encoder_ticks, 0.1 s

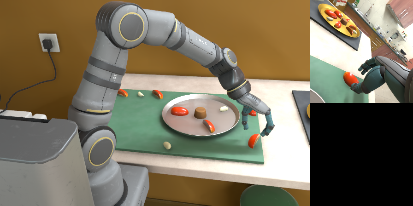R joints 30 22 -16 104 -41 45 93, 325 -379 942, 0 0 -100, -34 -94 0, 37, tips 12 14 105, 18 65 106, 3 64 106. Torso joints 533. Base. Camera -423 -284 1461, 83 22 -51, 22 -97 -5
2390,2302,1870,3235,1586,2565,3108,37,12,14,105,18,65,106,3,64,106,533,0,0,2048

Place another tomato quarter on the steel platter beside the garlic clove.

2385,2334,1863,3249,1570,2525,3139,28,12,19,105,18,59,106,3,58,106,533,0,0,2048
